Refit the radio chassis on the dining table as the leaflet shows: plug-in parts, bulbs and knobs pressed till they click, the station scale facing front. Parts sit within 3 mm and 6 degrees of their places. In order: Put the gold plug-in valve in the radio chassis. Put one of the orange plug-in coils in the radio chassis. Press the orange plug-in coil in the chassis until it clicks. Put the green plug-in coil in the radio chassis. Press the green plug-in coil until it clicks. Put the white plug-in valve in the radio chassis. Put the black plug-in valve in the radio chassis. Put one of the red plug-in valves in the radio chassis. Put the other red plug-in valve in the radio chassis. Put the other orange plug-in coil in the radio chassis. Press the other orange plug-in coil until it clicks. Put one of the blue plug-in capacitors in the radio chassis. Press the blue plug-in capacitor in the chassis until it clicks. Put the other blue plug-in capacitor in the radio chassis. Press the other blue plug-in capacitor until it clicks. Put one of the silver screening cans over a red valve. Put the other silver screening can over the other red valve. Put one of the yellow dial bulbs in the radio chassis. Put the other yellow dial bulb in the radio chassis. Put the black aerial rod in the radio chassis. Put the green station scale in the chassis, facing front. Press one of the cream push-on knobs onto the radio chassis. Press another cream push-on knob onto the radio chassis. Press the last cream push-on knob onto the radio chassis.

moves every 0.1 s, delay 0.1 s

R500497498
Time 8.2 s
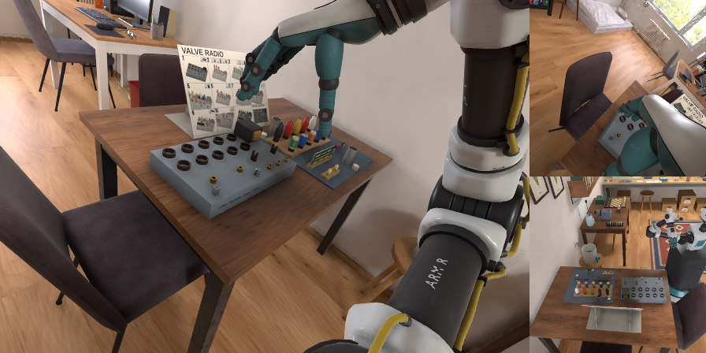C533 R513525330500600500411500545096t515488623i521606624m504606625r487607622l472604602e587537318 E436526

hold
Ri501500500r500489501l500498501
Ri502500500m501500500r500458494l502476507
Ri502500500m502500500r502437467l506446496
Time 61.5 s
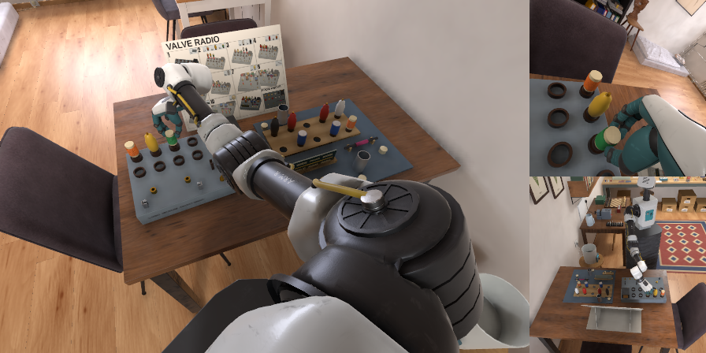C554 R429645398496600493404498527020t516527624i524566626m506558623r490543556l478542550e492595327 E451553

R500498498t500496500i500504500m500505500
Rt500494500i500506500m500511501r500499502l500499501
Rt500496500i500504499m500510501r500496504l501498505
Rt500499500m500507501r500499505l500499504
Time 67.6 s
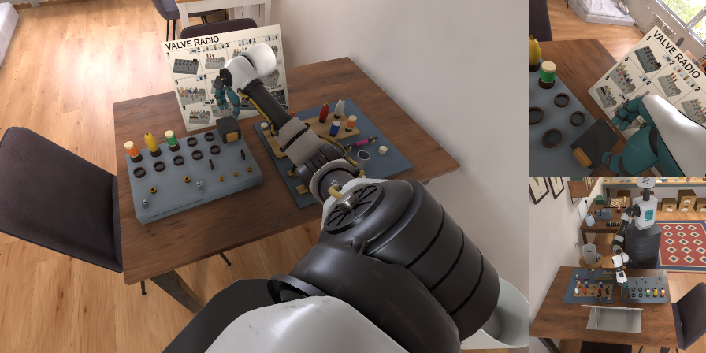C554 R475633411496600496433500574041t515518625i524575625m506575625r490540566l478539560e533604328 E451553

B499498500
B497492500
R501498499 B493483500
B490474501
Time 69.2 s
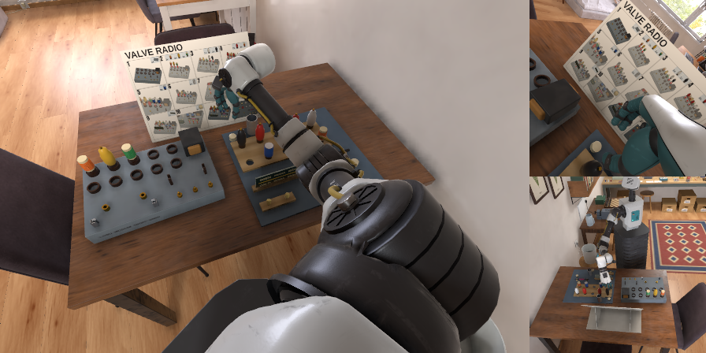C554 R474633410496600497433500574041t515518625i524575625m506575625r490540566l478539560e533604328 E451553

hold
hold
hold
hold
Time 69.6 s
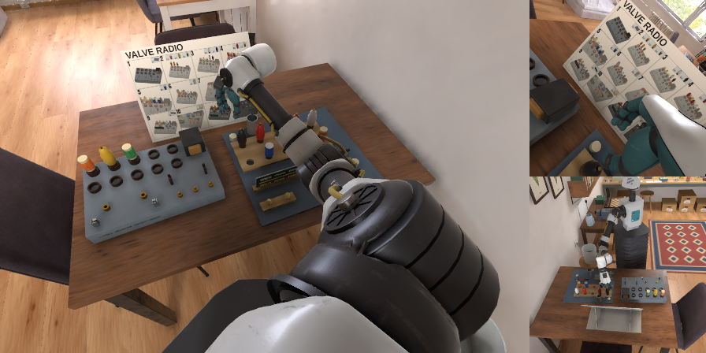C554 R475633411496600496433500574041t515518625i524575625m506575625r490540566l478539560e533604328 E451553

hold
R516500504500502500500
R534502509501504499500
R550504514501506499500
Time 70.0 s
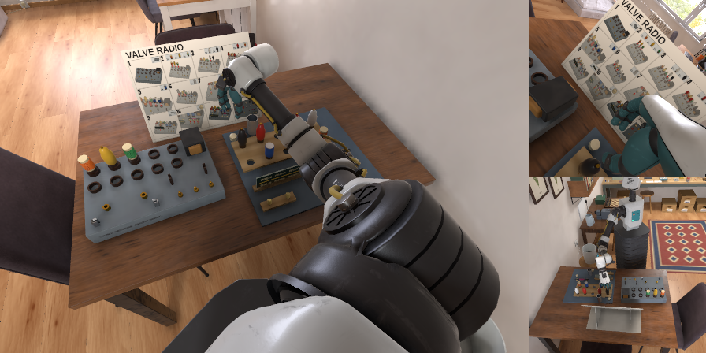C554 R479633412496600496434500575041t515518625i524575625m506575625r490540566l478539560e535604328 E451553

R554505515501507499500
R557506516501508499500
R556506515501508499500
R556505516501507499500
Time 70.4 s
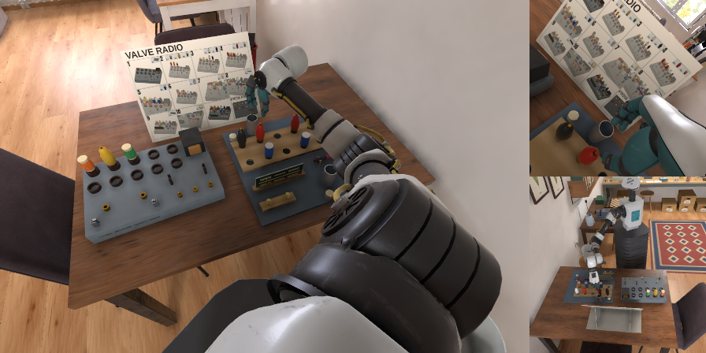C554 R500636419498600498442500581041t515518625i524575625m506575625r490540566l478539560e551598329 E451553

R557505516501507499500
R557505516501507499500
R557506516501508499500
R556505516501508499500
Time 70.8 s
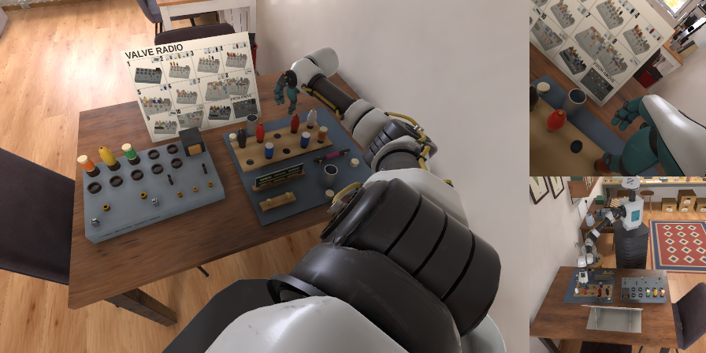C554 R522639426498600499450500587041t515518625i524575625m506575625r490540566l478539560e563588329 E451553

R554505515501507499500
R544504512501506499500
R534503508500504499500
R517501503500502499500
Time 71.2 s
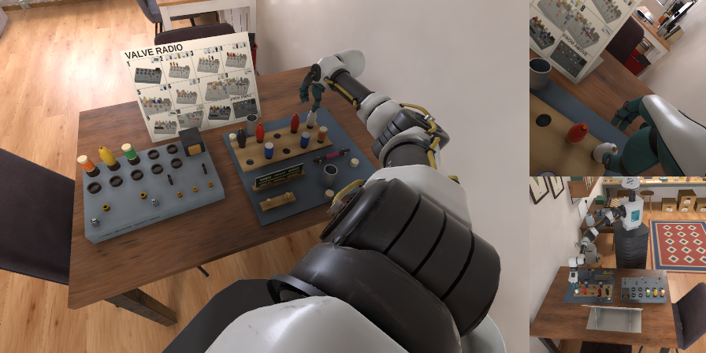C554 R542642432499600500459500591041t515518625i524575625m506575625r490540566l478539560e566583331 E451553

R506499500
R500498498
hold
hold
hold
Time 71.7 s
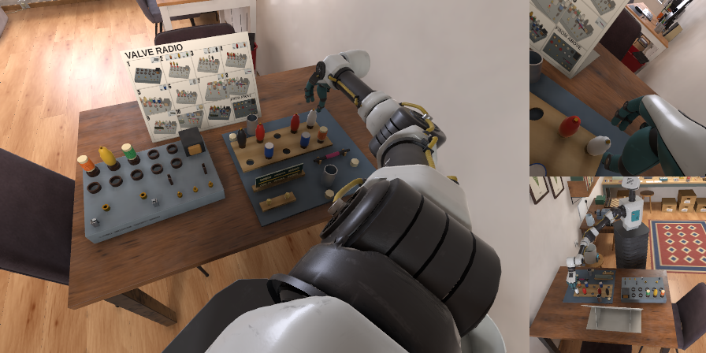C554 R546642433500600500459500591041t515518625i524575625m506575625r490540566l478539560e565583331 E451553

hold
R499497497
hold
R499497498
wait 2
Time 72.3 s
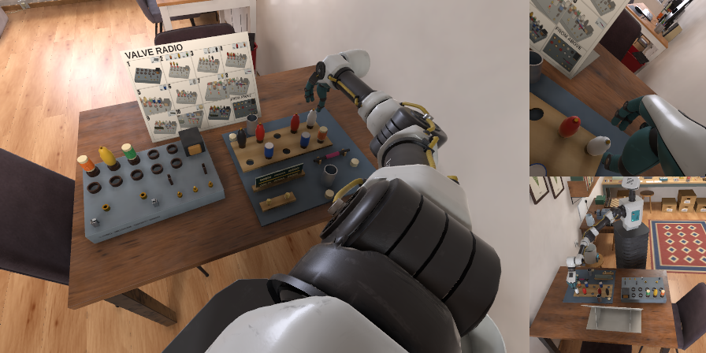C554 R545642433500600500459500591041t515518625i524575625m506575625r490540566l478539560e565583331 E451553

hold
R500508497t500504500i499498500m500498500r500500499
R500518497t500511498i499495499m500495498r500500498l500501498
R500523497t500506499i500497500m500497499r500500499l501500500
R500518498t500498500i501500500m500500501r500500501
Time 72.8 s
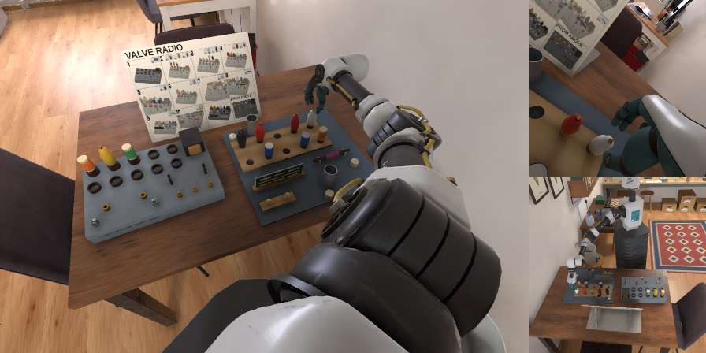C554 R546646433500600500459500591035t515523624i523573625m506573625r490540566l478539559e563585331 E451553

R500510497i500502501m500501501
Ri500501500
hold
hold
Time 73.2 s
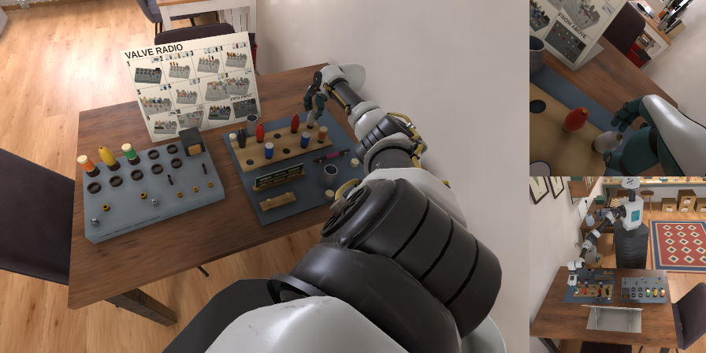C554 R546652432500600500459500591036t515521624i524573626m506573625r490540566l479539559e559588331 E451553

hold
Rt500505500i500496500m500495500
hold
Ri500496500m500495500
Rt500504500i500496500m500495500
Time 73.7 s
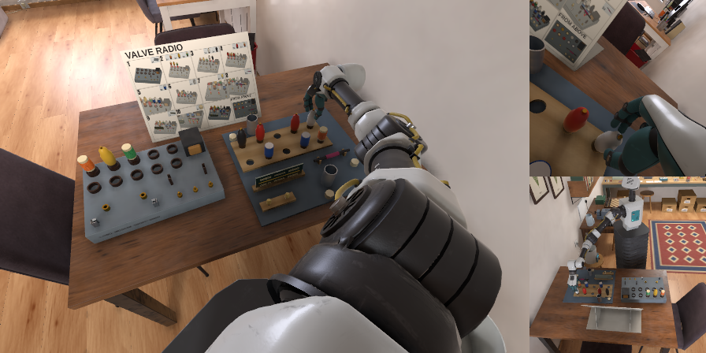C554 R546652433500600500459500591029t515525624i524570625m506569625r490540566l479539559e559588331 E451553

Ri500496500m500495500
Rt500503500i500496500m500495500
Rt500499500i500496500m501500500
Ri500496500m500501500
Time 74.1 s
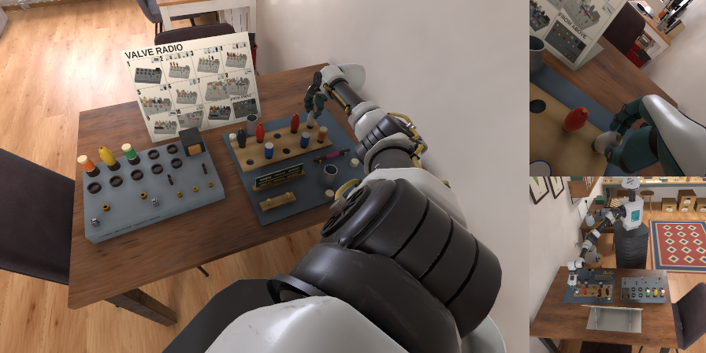C554 R546652433500600500459500591022t515527624i524565625m506564626r490540566l479539559e559588331 E451553

R499498498i500496500
Ri500495500
Rt500506499i499499499m500497499r500500499
Rt501510498i499498499m500495498r500500497l500500498
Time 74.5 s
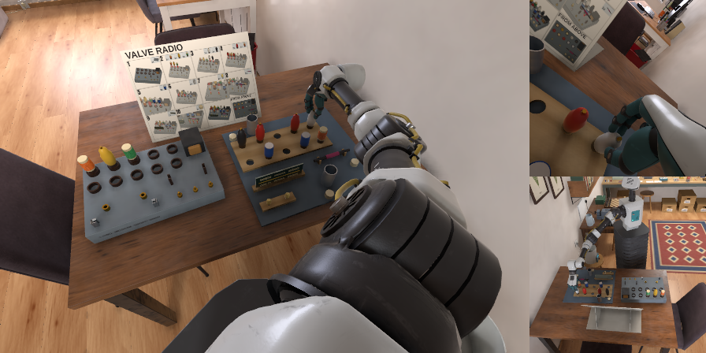C554 R546652433500600500459500591022t515526624i524561626m506565626r490540566l479539559e559588332 E451553

R500495497l501500497
R499481497t501509498i499495499m500495499r500500497
R497465497t501510498i499494498m500494498r500500497l501500497
R490451495t501512497i499493498r500500497
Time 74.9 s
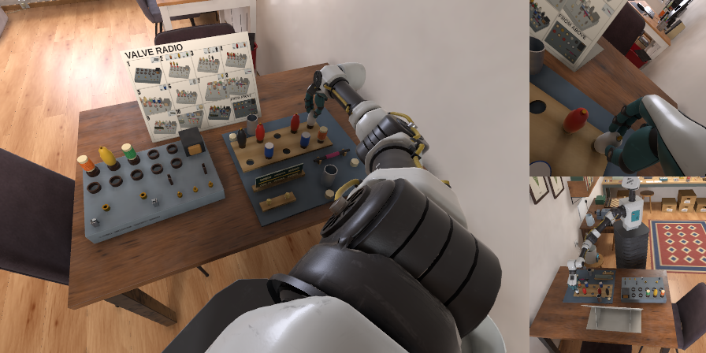C554 R546650432500600500460500591019t515528624i524562625m506563625r490540563l479539557e561587331 E451553

R483446492r500500497l500500498
R476448489t501514496m499493497r500501497l500500498
R471454488t501516496i499492498m499492497l500501498
R463467485t502517495i499491497m499491496r500501497l500501498
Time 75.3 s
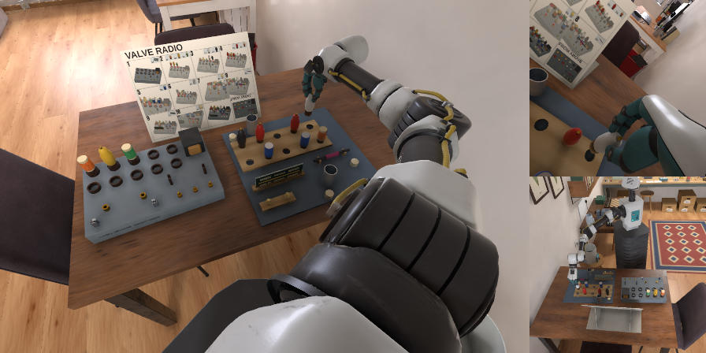C554 R540631431500600500460500591018t515529624i524561625m506563625r490540560l479539554e571575331 E451553

R457480483m500491496
R452493481t502518495i498491497m500489496r500501498l500501499
R448497480l500501499
R444499479t501516496i498493498m500491497r500501499l500501499
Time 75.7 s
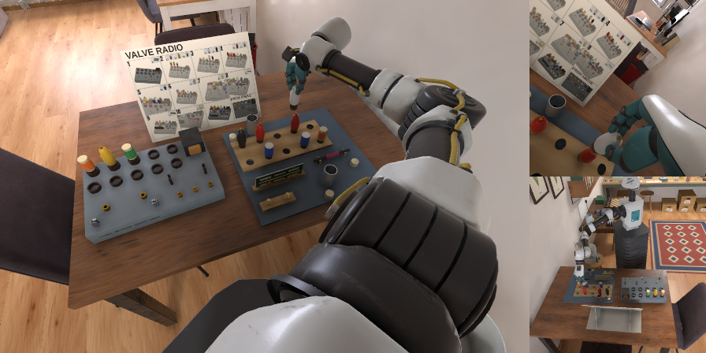C554 R524622425500600500460500592016t515529624i524560625m506563625r490541557l478540552e572573331 E451553

R444497480t502517495i498492497m500490496r500502499l500501499
R445498480t502518494i498491497
R445498480t501515495i499492497m500491496
R445499480t501513497i499494498m500492497
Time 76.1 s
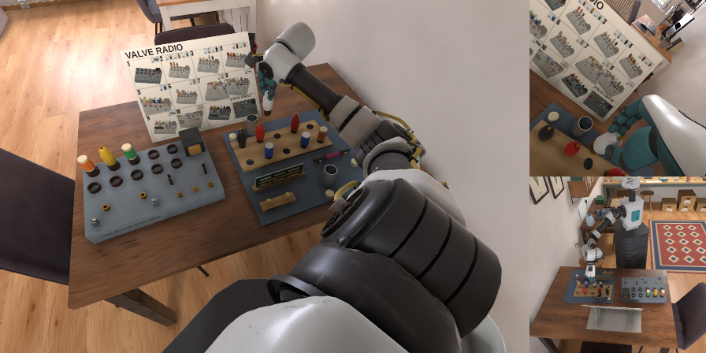C554 R502622417500600500460500592016t515530624i523560625m506563626r490543556l478542551e557592330 E451553

R445498480r499500500
R446499480
R446499480t501513496
R446499480
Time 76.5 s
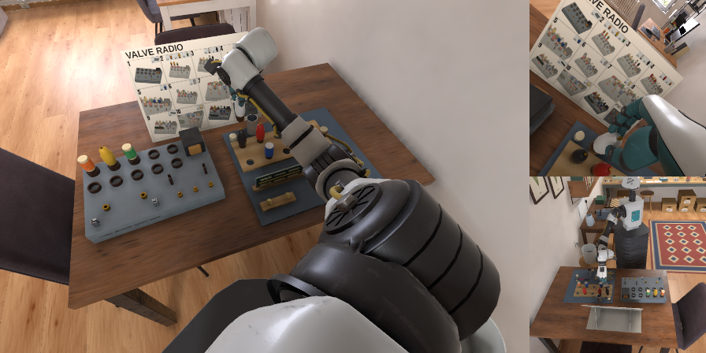C554 R480622410500600500460500591017t515529625i524560625m506562626r490543556l478542551e533605327 E451553

R446498480
R446498480
R445498479
R445498479
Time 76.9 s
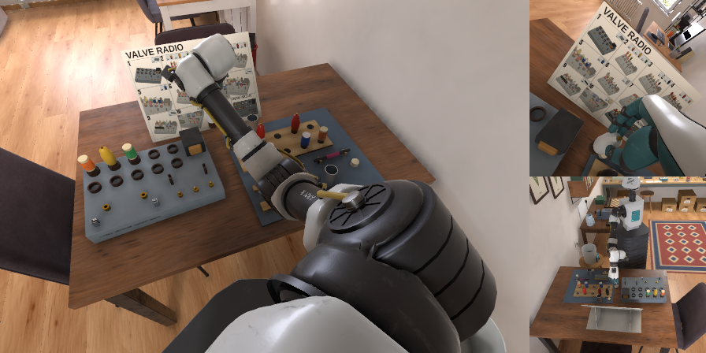C554 R461622403500600500460500591017t515529624i524560625m506562626r490543556l478542551e510609321 E451553

R446499480
R447501480
R446503480
R447506480
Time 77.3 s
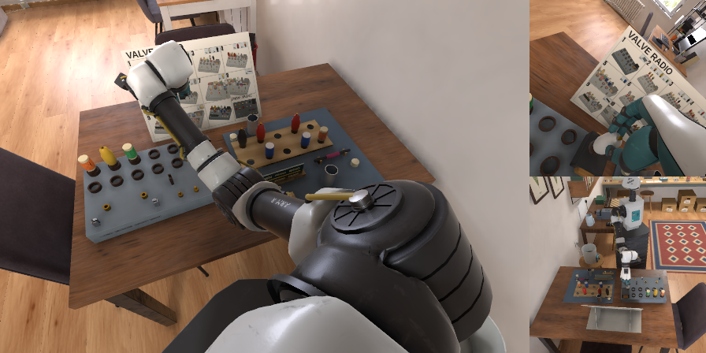C554 R437622395500600500460500591017t515529624i524560625m506562626r490543556l478542551e490607314 E451553

R451509482
R461515485
R473520489t502514496m500492496
R486525493t502516496i499493498m500491496
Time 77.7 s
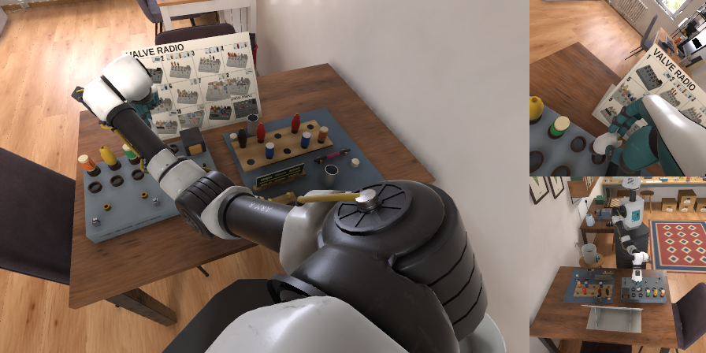C554 R419626389500600500460500591017t515529624i524560625m506562626r490543556l478542551e477601307 E451553

R494525496t501513496i499494498m500492496
R500516499
R500505499
hold
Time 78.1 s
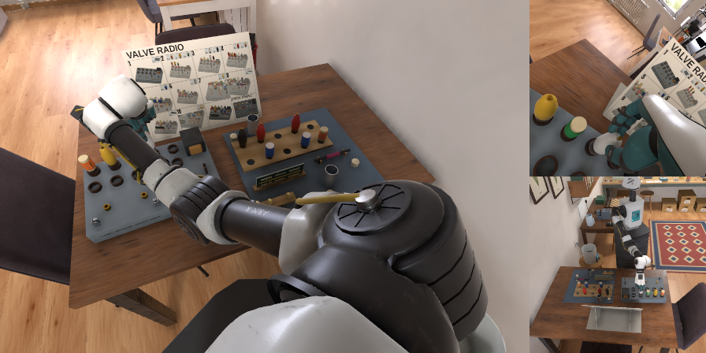C554 R414636387500600500460500591017t515529624i524560625m506562626r490543556l478542551e476602305 E451553

hold
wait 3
R501499500
hold
R501498499
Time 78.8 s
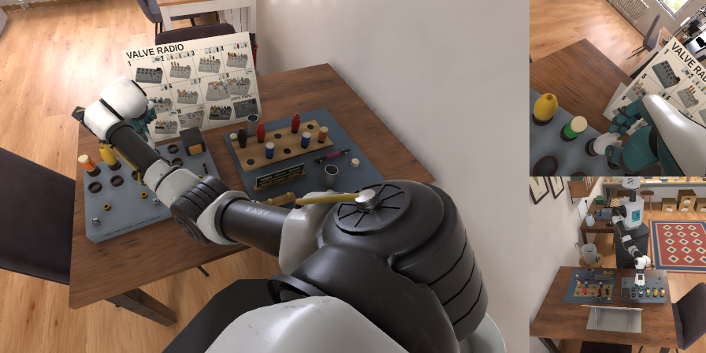C554 R414637387500600500460500591017t515529624i524559625m506562625r490543556l478542551e476602305 E451553

hold
hold
hold
R500498499501500500500
R499498500502500500500
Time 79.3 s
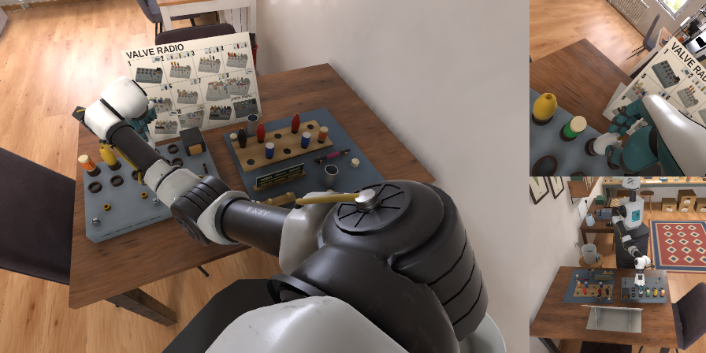C554 R414637387500600500460500591017t515529624i524559625m506562625r490543556l478542551e476602305 E451553

R499499500502500500500
hold
R500500499
R500501498
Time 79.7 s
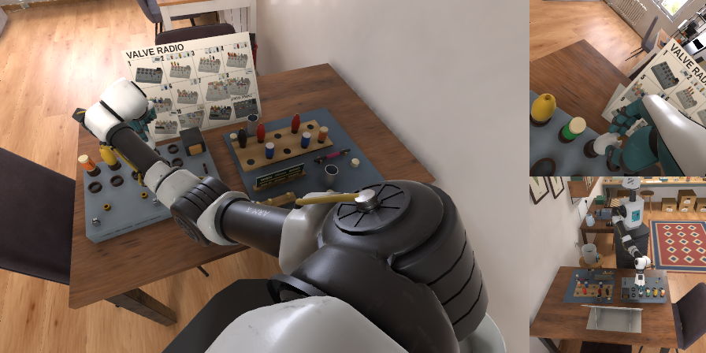C554 R414637388500600502460498591017t515529624i524559625m506562625r490543556l478542551e476602305 E451553

R500503498
R500504498
R500505499
R501504499
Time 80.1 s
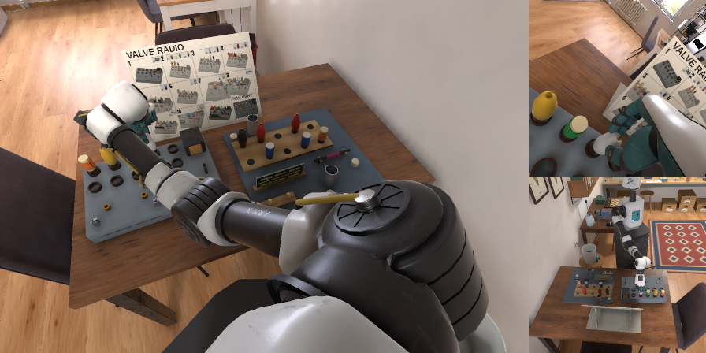C554 R414639387500600502460498591017t515529624i524559625m506562625r490543556l478542551e476603305 E451553

R501502499
hold
hold
hold
R500503498t503520494i498492497m499489495
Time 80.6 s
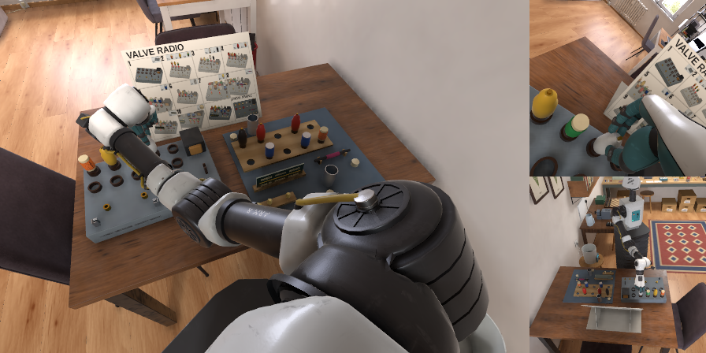C554 R414640388500600502460498591017t515529624i524559625m506562625r490543556l478542551e477603305 E451553

R501509498t503522493i498491497m499488495
R502517497
R503524496t503525491i498490496m500486493
R504525495t503528489i498487495m500486494
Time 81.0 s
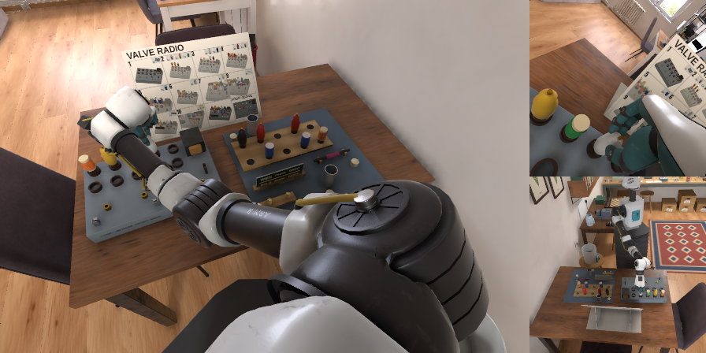C554 R413641389499600504460496591016t515529624i524559625m506562625r490543556l478542551e476603306 E451553

Rt503531488i497486495m500485493
hold
hold
R502515498
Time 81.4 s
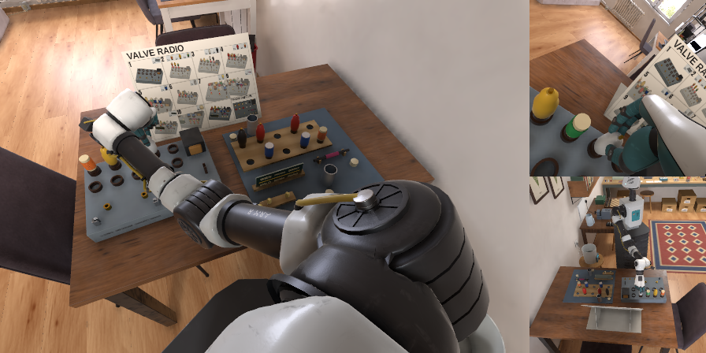C554 R413642389498600504460495591016t515530624i524559625m506563625r490543556l478542551e476604306 E451553

R501507499
R501500499
R501496499
R501495499
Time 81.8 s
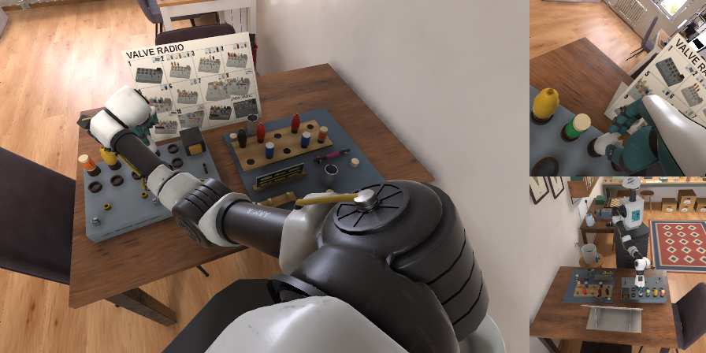C554 R414641388499600502460498591016t515530624i523559625m506563625r490543556l478542551e477603305 E451553

hold
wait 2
Rt501516495i499493497m499492497
R501495500t500499500i500499500m500499500
R503485500t500498500i500502500m500502500
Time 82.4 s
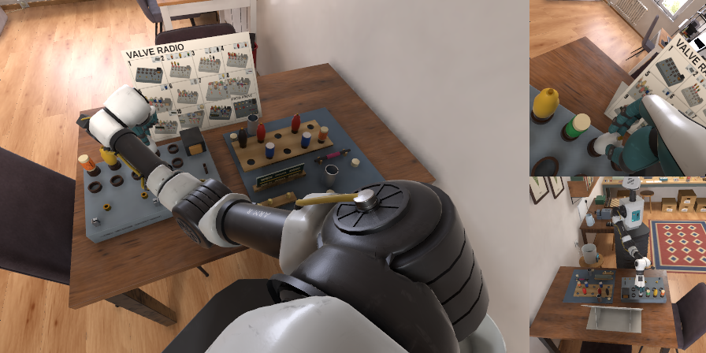C554 R414641387500600502460498591016t515530624i523559625m506563625r490543556l478542551e477603304 E451553

R508475502t500496500i499504500m501504500
R520479504t500490500i500512500m500511500r500499502l500499501
R532491507t500492500m500508500r501497503l501498505
R544501511t500496500r500498506l501499504
